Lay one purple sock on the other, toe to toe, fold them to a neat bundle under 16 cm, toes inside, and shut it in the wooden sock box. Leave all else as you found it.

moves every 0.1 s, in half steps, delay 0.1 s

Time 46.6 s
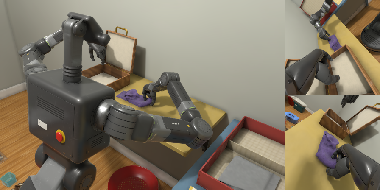C531 R507679529493599509437488577023t515519624i515571626m506544574r490541566l479539559e551656437 L435643573502598519416492554035t515488624i515419625m506457574r490460566l478461560e354626549

Rt500505500i500493500
Rt500505500i500492499
Rt500505500i501491499
Rt500505500i501491499
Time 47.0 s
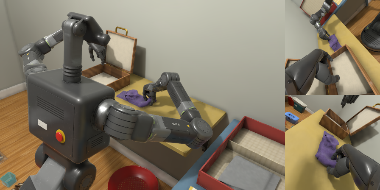C531 R507679529492599510437488577016t515524625i515566626m506544574r490541566l479539559e551656437 L435643573502598519416492554035t515488624i515419625m506457574r490460566l478461560e354626549

Rt500505500
R502504496t500505500i500498500
Rt500505500
Rt500505500i500499499
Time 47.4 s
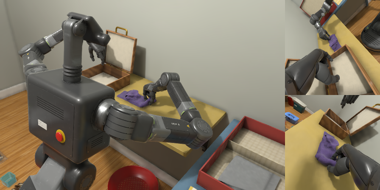C531 R507679529492599510437487577009t515529625i515563626m506544574r490541566l479539559e551656437 L435643573502598519416492554035t515488624i515419625m506457574r490460566l478461560e354626549

Rt500506499
R500506498t500506499
R500504498t500506500
Ri500499500
